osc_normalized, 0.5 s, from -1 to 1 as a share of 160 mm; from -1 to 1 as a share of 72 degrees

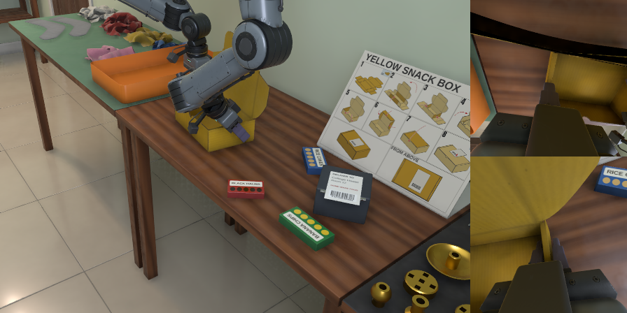R 180 -103 30, 63 -6 -77, -9 -100 0, 19. L 168 123 82, 1 0 -100, -10 -99 0, 0. Base. Camera -537 -1030 666, 51 68 -52, 81 -58 4

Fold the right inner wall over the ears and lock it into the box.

[-0.152, 0.022, 0.244, 0.028, 0.266, -0.001, 0.58, 0.000, 0.000, 0.000, 0.000, 0.000, 0.000, 0.98, 0.000, 0.000, 0.000]
